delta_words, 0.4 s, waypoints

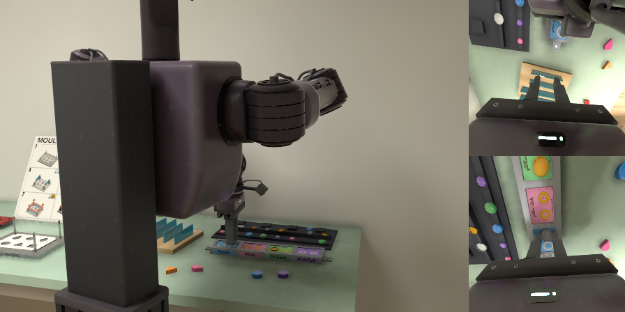R -13 459 1268, 0 100 0, -27 0 -96, 22. L -128 378 1330, 0 100 0, -27 0 -96, 27. Base. Camera 497, 0 18 98, 100 1 0

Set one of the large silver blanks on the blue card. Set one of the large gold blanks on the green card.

R down 6 cw 1 close 3 L left 1 down 1 tipaway 0 B499500500
